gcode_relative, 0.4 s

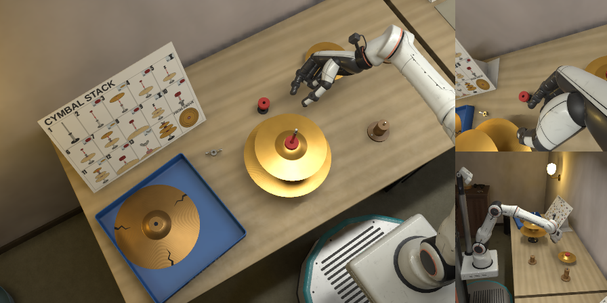R 656 57 149, -18 84 -52, 86 -12 -49, 27, tips 21 32 177, 22 99 178, 9 62 105, -14 57 93, -30 56 84. Camera 253 585 1335, 29 -20 -94, -55 -83 0

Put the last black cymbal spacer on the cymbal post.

G91 G1 X33.0 Y6.6 Z-21.7 A-6.2 B-10.5 C11.3 S29.9
